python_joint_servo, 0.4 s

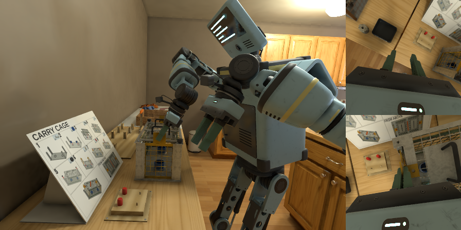R joints 129 -8 -125 93 -91 63 114, 473 43 1042, 47 -13 -87, -26 -97 0, 3. L joints 54 66 -24 128 -114 97 45, 433 355 1123, 50 0 -86, 1 -100 1, 40. Torso joints 506. Base. Camera 625 770 1270, -27 -95 -17, -96 26 5
right.servo_j([2.245, -0.133, -2.176, 1.627, -1.582, 1.091, 1.984])
right.gripper.move(0.003)
left.servo_j([0.938, 1.154, -0.423, 2.238, -1.991, 1.688, 0.787])
left.gripper.move(0.040)
torso.move(0.506)
base.move(0.000, 0.000, 0.000)

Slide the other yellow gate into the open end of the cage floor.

right.servo_j([2.243, -0.132, -2.180, 1.628, -1.586, 1.088, 1.986])
right.gripper.move(0.034)
left.servo_j([0.939, 1.153, -0.423, 2.237, -1.992, 1.688, 0.787])
